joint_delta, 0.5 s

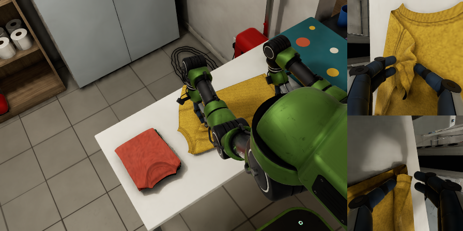R joints -2 14 86 0 -108 -168, 436 -192 37, -73 12 -67, -65 14 74, 33, tips 0 -26 146, 12 24 146, -12 24 147. L joints -14 34 57 -6 -94 -169, 553 108 36, -66 11 -74, 75 4 -66, 32, tips 0 25 146, 12 -24 147, -12 -24 147. Torso joints 632. Base. Camera -92 488 1136, 55 -22 -81, -51 -85 -12

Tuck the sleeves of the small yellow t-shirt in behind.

R502517478500505498501t500500500i500501500m500500500 L501524459500517501501t500500500i500500500m500500500 B500500500
